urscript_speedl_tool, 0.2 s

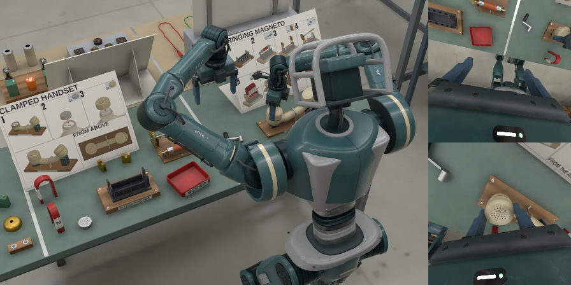R 208 1380 1570, 0 100 0, 35 0 94, 58. L -9 1107 1342, 0 100 0, 90 0 43, 110. Base. Camera 1459, -1 70 71, 100 1 0

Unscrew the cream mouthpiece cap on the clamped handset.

speedl(in_tool([-0.001, 0.001, 0.003, 0.00, -0.01, -0.02]), a=5) # right
rq_move(144) # right
speedl(in_tool([0.000, 0.000, 0.000, 0.00, 0.00, 0.00]), a=5) # left
rq_move(0) # left
set_base([0.000, 0.000, 0.00])
